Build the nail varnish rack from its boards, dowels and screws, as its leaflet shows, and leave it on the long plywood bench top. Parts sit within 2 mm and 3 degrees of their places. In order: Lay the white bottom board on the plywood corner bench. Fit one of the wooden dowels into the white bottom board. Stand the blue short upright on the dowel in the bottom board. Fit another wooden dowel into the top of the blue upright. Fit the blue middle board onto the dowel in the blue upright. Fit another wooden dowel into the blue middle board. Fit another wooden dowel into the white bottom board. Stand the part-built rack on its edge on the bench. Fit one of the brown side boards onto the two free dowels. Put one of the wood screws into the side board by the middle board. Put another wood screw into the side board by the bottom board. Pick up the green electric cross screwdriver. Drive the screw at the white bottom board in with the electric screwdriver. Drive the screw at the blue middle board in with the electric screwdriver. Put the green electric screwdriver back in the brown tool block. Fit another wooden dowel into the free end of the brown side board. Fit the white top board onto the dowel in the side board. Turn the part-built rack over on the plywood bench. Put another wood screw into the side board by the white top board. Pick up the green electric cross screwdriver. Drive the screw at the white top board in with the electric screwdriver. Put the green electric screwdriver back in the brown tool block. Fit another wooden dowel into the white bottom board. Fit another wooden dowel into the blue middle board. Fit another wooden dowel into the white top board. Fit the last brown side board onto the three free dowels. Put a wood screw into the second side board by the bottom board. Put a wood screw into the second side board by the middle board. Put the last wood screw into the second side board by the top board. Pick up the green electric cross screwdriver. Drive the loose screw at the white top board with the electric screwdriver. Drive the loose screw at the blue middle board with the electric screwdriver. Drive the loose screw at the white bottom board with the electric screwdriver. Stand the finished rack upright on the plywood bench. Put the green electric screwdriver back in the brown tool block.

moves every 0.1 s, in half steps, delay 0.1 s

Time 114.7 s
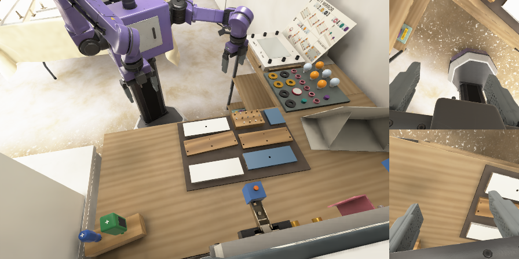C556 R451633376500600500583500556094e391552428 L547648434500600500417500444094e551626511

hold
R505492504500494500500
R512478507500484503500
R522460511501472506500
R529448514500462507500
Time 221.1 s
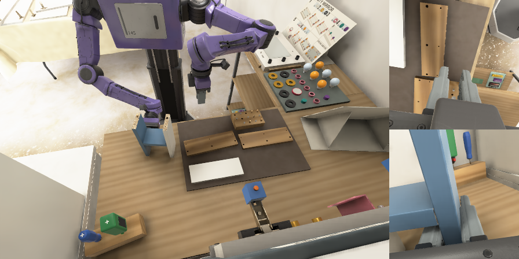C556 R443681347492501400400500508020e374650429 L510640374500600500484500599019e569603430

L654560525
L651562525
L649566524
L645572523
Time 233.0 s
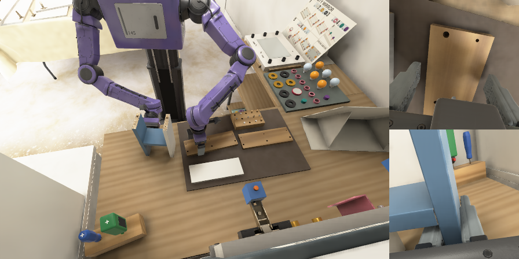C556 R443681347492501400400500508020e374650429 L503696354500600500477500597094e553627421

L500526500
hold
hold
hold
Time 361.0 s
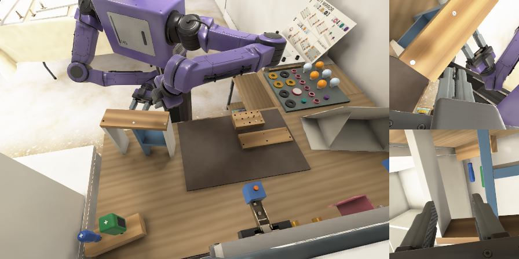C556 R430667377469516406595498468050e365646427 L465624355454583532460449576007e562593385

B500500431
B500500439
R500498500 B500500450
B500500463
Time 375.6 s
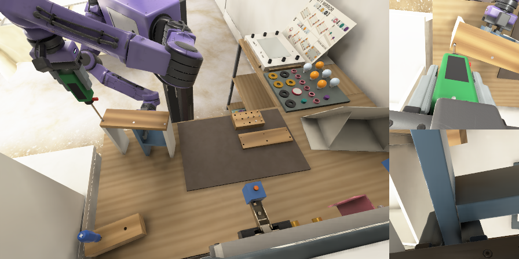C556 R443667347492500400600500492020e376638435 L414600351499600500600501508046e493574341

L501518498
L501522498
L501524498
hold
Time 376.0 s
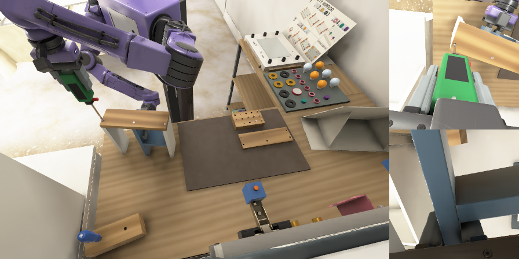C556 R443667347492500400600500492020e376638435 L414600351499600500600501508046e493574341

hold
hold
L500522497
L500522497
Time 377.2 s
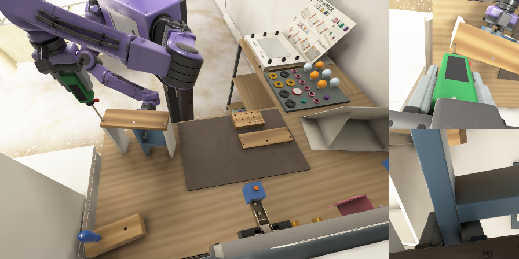C556 R443667347492500400600500492020e376638435 L414601351499600500600501508046e493575341

hold
hold
hold
L500520497
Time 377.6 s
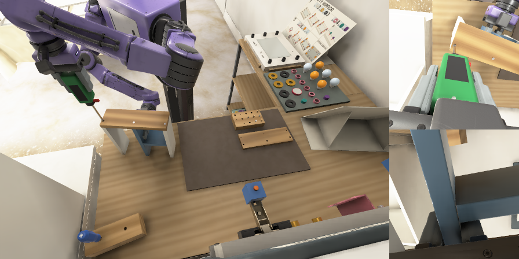C556 R443667347492500400600500492020e376638435 L414602351499600500600501508046e493575340

L500520497
hold
L500520497
hold
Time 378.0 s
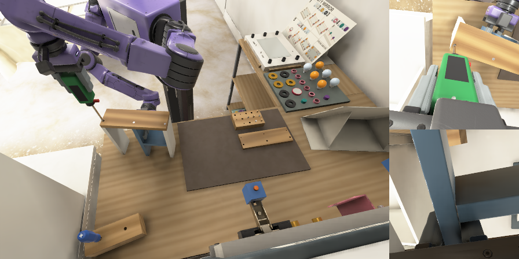C556 R443667347492500400600500492020e376638435 L414602351499600500600501508046e493575340

L500522497
hold
hold
hold
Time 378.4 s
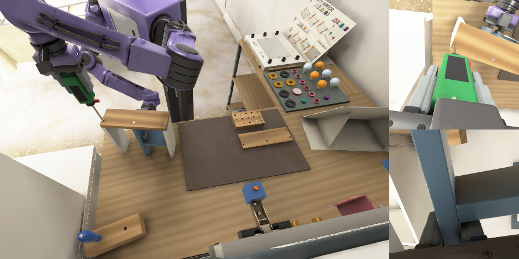C556 R443667347492500400600500492020e376638435 L414602351499600500600501509046e493575340

L500522497
hold
hold
L500522497
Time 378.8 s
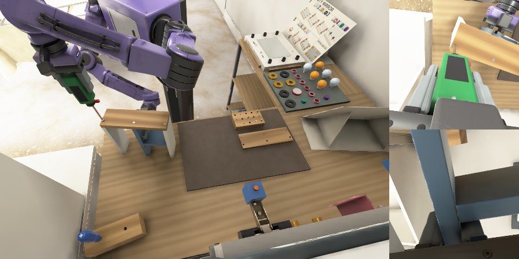C556 R443667347492500400600500492020e376638435 L414602351499600500600501509046e493575340

hold
hold
L500522497
hold
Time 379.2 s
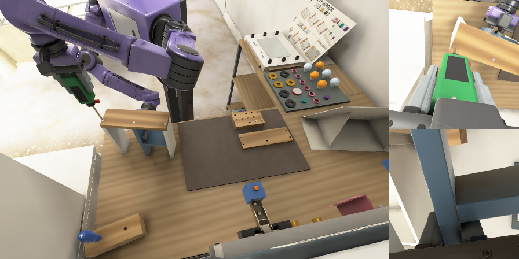C556 R443667347492500400600500492020e376638435 L414603351499600500600501509046e493575340

L500524497
hold
hold
hold
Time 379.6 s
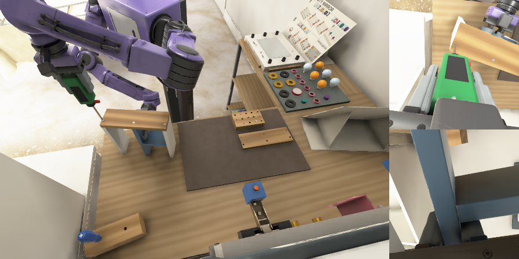C556 R443667347492500400600500492020e376638435 L414603351499600500600501509046e493576340

L500524497
hold
hold
L500524497
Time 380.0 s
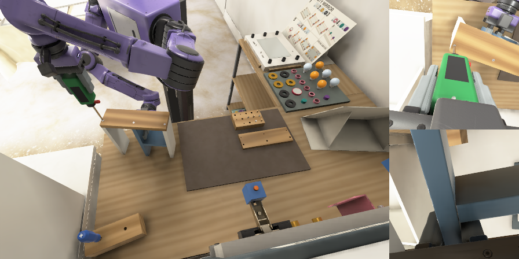C556 R443667347491500400600500491020e376638435 L414603351499600500600501509046e493576340

hold
hold
L500524497
hold
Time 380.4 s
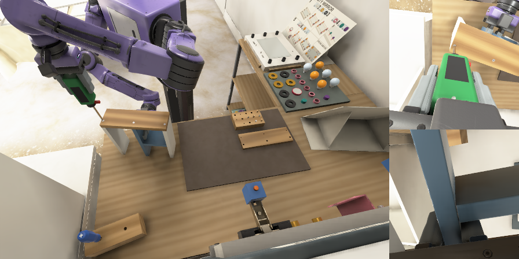C556 R443667347492500400600500492020e376638435 L414603351499600500600501509046e493576340

L500524497
hold
hold
hold
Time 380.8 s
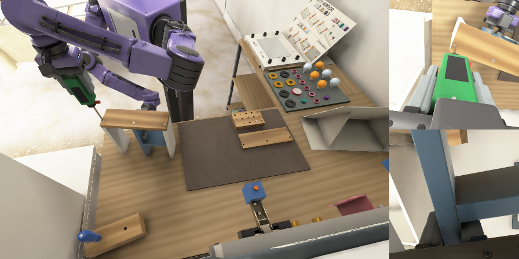C556 R443667347492500400600500492020e376638435 L414604351499600500600501509046e493576340

L500524497
hold
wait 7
L500512497
L500498497
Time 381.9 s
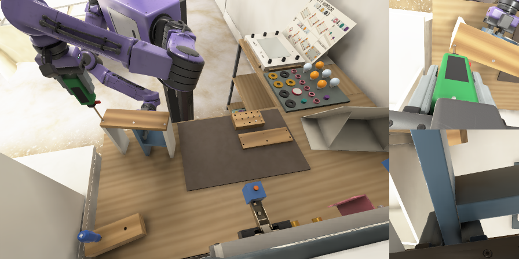C556 R443666347492500400600500492020e376638435 L414604351499600500600501510046e493576340

L501476496
L502452494500500497500
R499500502 L507428480498488499500
L510422463500476500500
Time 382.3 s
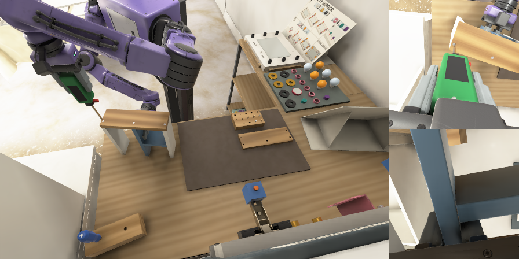C556 R443666347492500400600500492020e376638435 L414599350500600501600500508046e493574341

L515440439499462502500
L519468422500454500500
L524494408500444500500
L527508400500438500500
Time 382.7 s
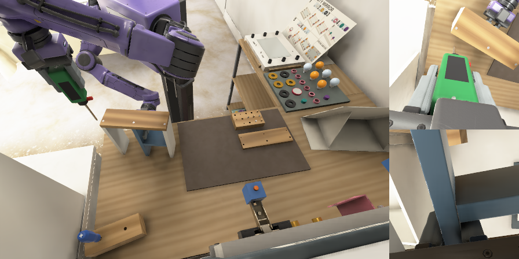C556 R443666347492500400600500492020e376638435 L417591340500600501596500529046e494569343

L528520396498434499500
L528528396498434499500
L528534396498434499500
L529538394499434502500
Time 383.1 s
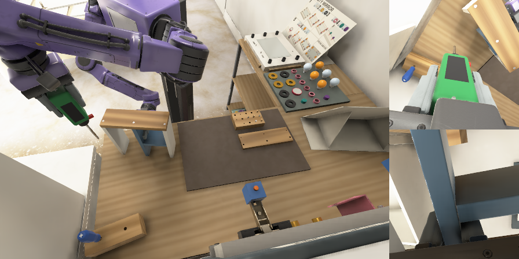C556 R443666347492500400600500492020e376638435 L422594323500600501578499563046e496571342

L528542396499434502500
L528546396500434500500
L528548396498434499500
L528552396498432499500
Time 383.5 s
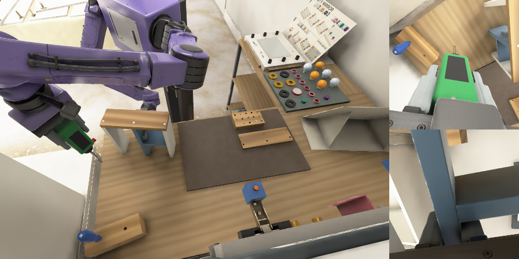C556 R443666347492500400600500492020e376638435 L427601305500600501549499587046e497575341

L528556396498432499500
L528560396498434499500
L526566395498434499500
L526574395497434500500
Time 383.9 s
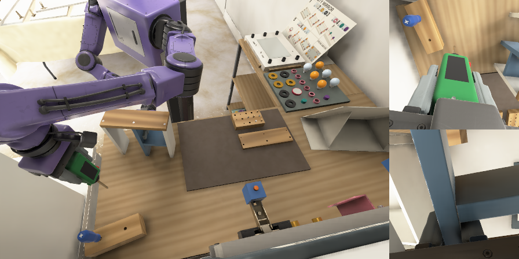C556 R443666347492500400600500492020e376638435 L432611287500600501511499599046e494579339

L527590398499436502500
L523604405499442502500
L518610426498456499500
L512606451498470499500
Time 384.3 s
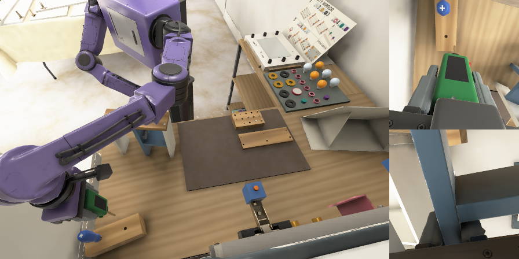C556 R443666347492500400600500492020e376638435 L437626270499600501475499597046e485585337

L505588476
L502568491499494502500
L498540499
hold
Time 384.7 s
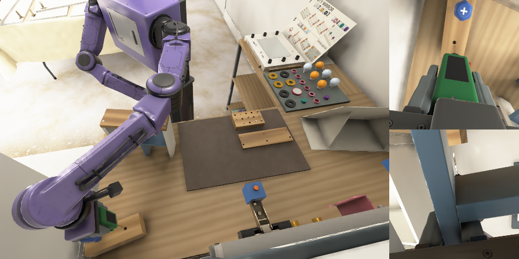C556 R443666347492500400600500492020e376638435 L438641265500600500466500594046e481593337

hold
L499498502
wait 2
L500510500
L500522500
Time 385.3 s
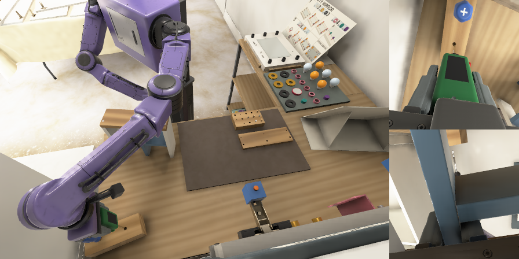C556 R443666347492500400600500492020e376638435 L438643265499600500466500594046e481594337

L500532500
L500534503
L500536503498500499500
L500540503
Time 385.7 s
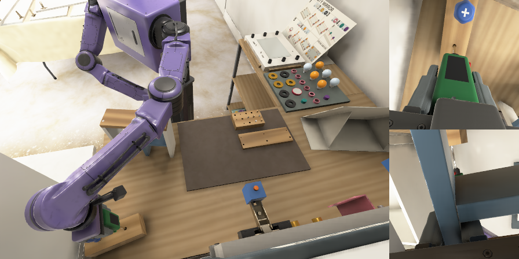C556 R443666347492500400600500492020e376638435 L438648265499600500466500594046e482596337

L500548500e499532502
L500556500e496536502
L500560500e496534502
L499554502
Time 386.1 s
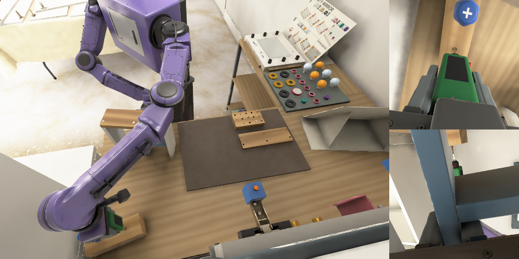C556 R443666347492500400600500492020e376638435 L438656265500600500466500594046e482601337

L499534502
hold
L502502501
hold
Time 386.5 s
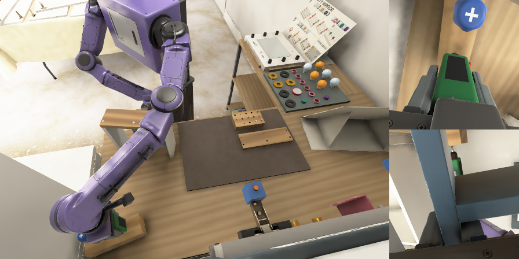C556 R443666347492500400600500492020e376638435 L438663265500600500466500594046e481604337

hold
hold
R500500500500500500530 L500502500501500498520
hold
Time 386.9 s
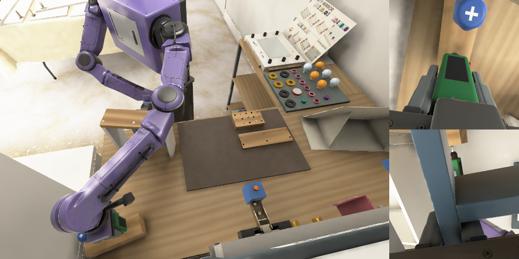C556 R443666347492500400600500492020e376638435 L438663265500600500466500594046e482604337

hold
L499500502500500500500
hold
hold
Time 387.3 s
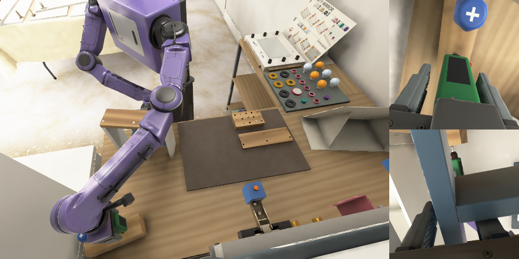C556 R443667347492500400600500492050e376638435 L438663265500600500466500594066e481604337

R502500514 L500488500
R502500537 L500466500
R505500561 L500442500
R507498578 L499424502
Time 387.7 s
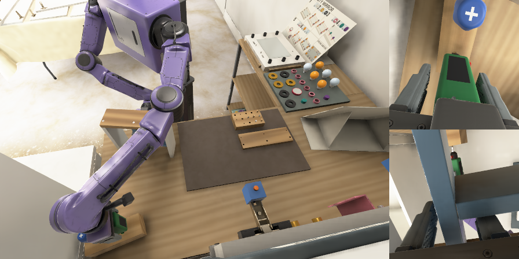C556 R443667349492500400600500492050e375639436 L438662265500600500466500594066e481603337

R507498585500502500500 L500418503
R504500588 L500416503
R484502585504512498500e484526531 L507422508499502502500
R454504578508526496500 L520434520496508505500
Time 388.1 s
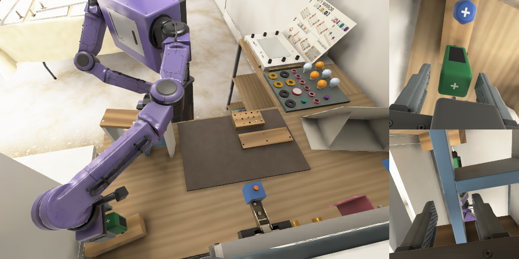C556 R444666363492500400600500492050e372640438 L438649265500600500466500594066e482598337

R416504572515544494500 L538456536494514511500
R382506564519558492500 L555486554492520514500
R372506557520560490500e470534553 L573514567490524520500
R387508548517550490500e472530551 L587538577488530526500
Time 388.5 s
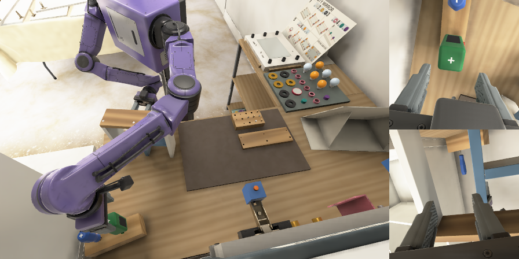C556 R433667375472508404596498472050e368645445 L443640270495600497472502596066e496595338

R418506536512534494500 L598548583487534530500
R454504521 L605550586486536532500
L610546587485534536500
R496500502500504500500 L614544585484532538500
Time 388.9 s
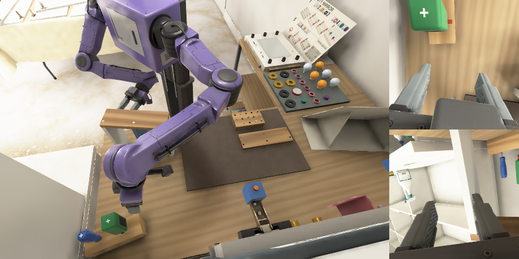C556 R417668381452517414587498451050e363649452 L458647283479597491490507599066e526598350

L614542585486528539500
L613544587484526538500
L607546587481522538500
L600550590480520537500e562500644
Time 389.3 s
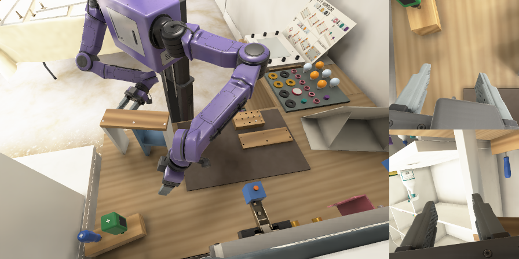C556 R417668382451517415586498450050e364649452 L477654297457589488505516599066e547593373

L586548582480518533500e544512625
L567540567482514527500e529520602
L542528547488510519500e515520566
hold
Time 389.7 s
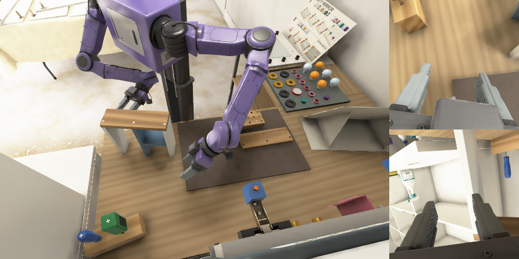C556 R417668382451517415586498450050e364650452 L492662311439577483511529595066e556594394

hold
hold
L500500500500500500500
hold
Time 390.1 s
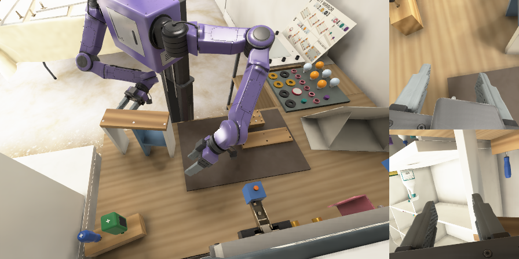C556 R417668382451517415586498450050e364649452 L494664315435574483512532594066e557596399

B500500501
B500500508
B500500521
L502500501 B500500538
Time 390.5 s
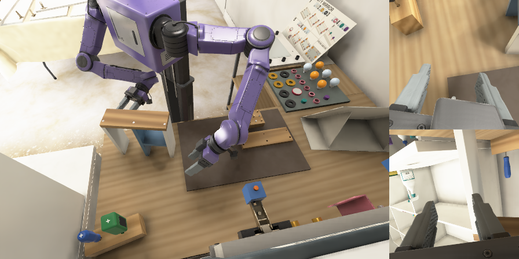C556 R417668381451517414587498450050e364649452 L495664315435574482511532594066e557596399

L504500501 B500500552
L506500502 B500500563
B500500570
B500500575
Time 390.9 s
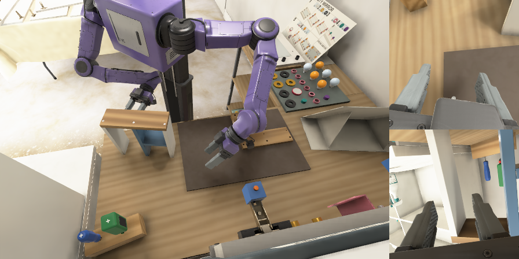C556 R429668378463517409593498462050e366649440 L515664322438574474498532595066e565596415

R500500500 B500500575
B500500572
B500500565
B500500555
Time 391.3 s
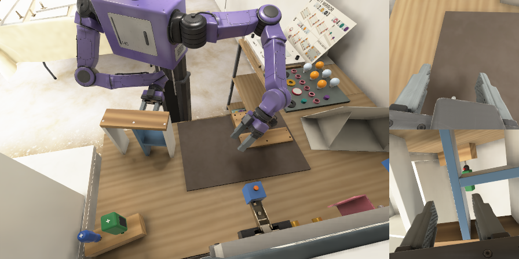C556 R448668375484517403599498483050e373649422 L544664339445574461478532592066e573596440

B500500542
B500500527
hold
R496500499 L495500496
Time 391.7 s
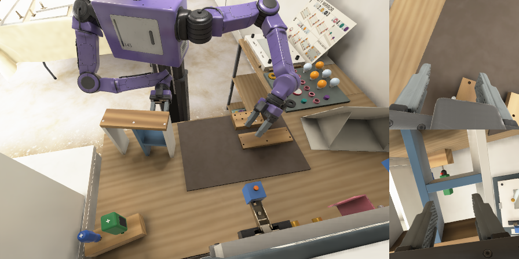C556 R460668375496517402600498496050e380649412 L560664353451574454466532588066e575596456

hold
hold
hold
hold
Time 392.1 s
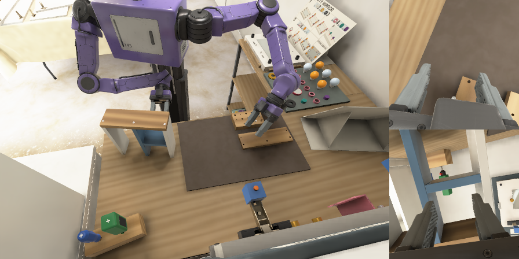C556 R459668375497517402600498496050e379649412 L559664352451574454466532588066e575596456

R479498494494502501500 L507506520505502494500
R457496488486504502500 L514510541511502486500
R430492477476506505500 L526514569521504476500
R417490471471508506500 L533516590527504468460
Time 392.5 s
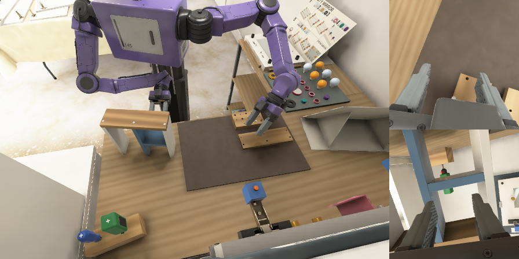C556 R457668374496514401600498495050e377649412 L560665355453576456468531589066e575594457

R432490461476506505500 L543518612536506459460e477420528
R458494456 L550520627543508450466e472404521
R482498467494502501500 L555524631546508445500e471398506
R494500481 L552530624546508445500
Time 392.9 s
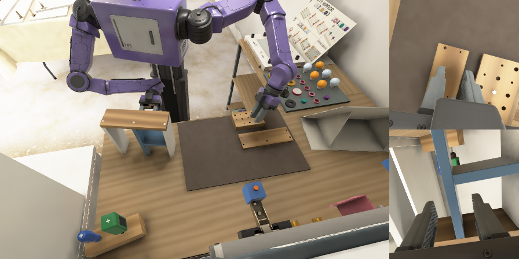C556 R445666368492501400600500492050e369645411 L567668372470591473476520595019e571583462

L543544600539508454500
L531558573530506467500
L517564540517504480500
L508558519
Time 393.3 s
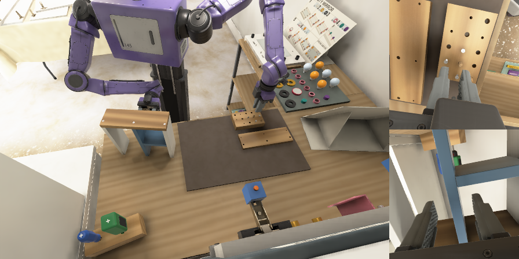C556 R445666366492500400600500492050e369644410 L574675390496600496484503599018e568571460

L502538504
L500518500
hold
hold
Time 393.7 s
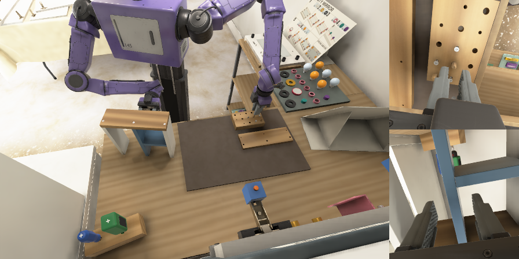C556 R445666366492500400600500492050e369644410 L575682392500600500484500599018e571573456

hold
hold
R500500477 L500514500
R496500455 L500528500e510508480
